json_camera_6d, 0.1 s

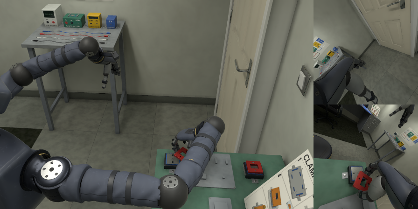R 107 194 1191, -1 79 61, -75 -41 52, 52, tips 15 13 125, 23 79 125, 6 80 125, -10 42 56, -22 42 51. L -199 -110 1305, -1 81 58, -40 53 -75, 96, tips 15 12 123, 21 -106 124, 4 -106 125, -13 -107 122, -28 -104 102. Base. Camera 916, 0 -81 -59
{"right": {"position": [0.107, 0.194, 1.191], "rotation": [-0.665, 0.452, -0.595, -0.747, -0.409, 0.524], "gripper": 0.052, "thumb": [0.015, 0.013, 0.125], "index": [0.023, 0.079, 0.125], "middle": [0.006, 0.080, 0.125], "ring": [-0.010, 0.042, 0.056], "little": [-0.022, 0.042, 0.051]}, "left": {"position": [-0.199, -0.110, 1.305], "rotation": [0.916, 0.239, -0.322, -0.401, 0.533, -0.745], "gripper": 0.096, "thumb": [0.015, 0.012, 0.123], "index": [0.021, -0.106, 0.124], "middle": [0.004, -0.106, 0.125], "ring": [-0.013, -0.107, 0.122], "little": [-0.028, -0.104, 0.102]}, "base": [0.000, 0.000, 0.000]}

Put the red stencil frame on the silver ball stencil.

{"right": {"position": [0.086, 0.193, 1.193], "rotation": [-0.384, 0.546, -0.744, -0.923, -0.237, 0.302], "gripper": 0.037, "thumb": [0.016, 0.025, 0.123], "index": [0.023, 0.073, 0.125], "middle": [0.006, 0.074, 0.125], "ring": [-0.010, 0.042, 0.056], "little": [-0.022, 0.041, 0.051]}, "left": {"position": [-0.198, -0.111, 1.304], "rotation": [0.916, 0.239, -0.323, -0.402, 0.532, -0.745], "gripper": 0.096, "thumb": [0.015, 0.012, 0.123], "index": [0.021, -0.106, 0.124], "middle": [0.004, -0.106, 0.125], "ring": [-0.013, -0.107, 0.122], "little": [-0.028, -0.104, 0.102]}, "base": [0.000, 0.000, 0.000]}
